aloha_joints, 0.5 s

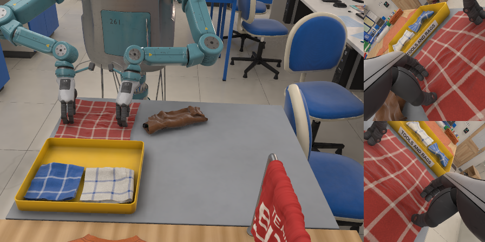R joints 75 42 -91 111 29 -69 77, 512 -146 15, 1 0 -100, 100 9 1, 43, tips 15 17 124, 21 75 125, 4 75 125. L joints 65 23 -79 102 23 -81 73, 514 41 15, 1 0 -100, -100 9 -1, 42, tips 15 -18 124, 21 -75 125, 4 -75 125. Torso joints 270. Base. Camera 1495 225 685, -83 2 -56, -1 100 5
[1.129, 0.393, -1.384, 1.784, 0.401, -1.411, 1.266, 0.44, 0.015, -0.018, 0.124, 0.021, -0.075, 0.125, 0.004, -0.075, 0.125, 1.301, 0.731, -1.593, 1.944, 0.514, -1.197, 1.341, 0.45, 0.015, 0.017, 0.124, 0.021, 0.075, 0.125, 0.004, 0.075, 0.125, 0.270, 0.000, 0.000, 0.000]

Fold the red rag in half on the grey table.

[1.133, 0.383, -1.381, 1.753, 0.405, -1.394, 1.254, 0.30, 0.015, -0.024, 0.124, 0.021, -0.067, 0.125, 0.004, -0.067, 0.125, 1.305, 0.716, -1.598, 1.913, 0.519, -1.186, 1.343, 0.29, 0.016, 0.022, 0.124, 0.021, 0.064, 0.126, 0.004, 0.065, 0.125, 0.269, 0.000, 0.000, 0.000]
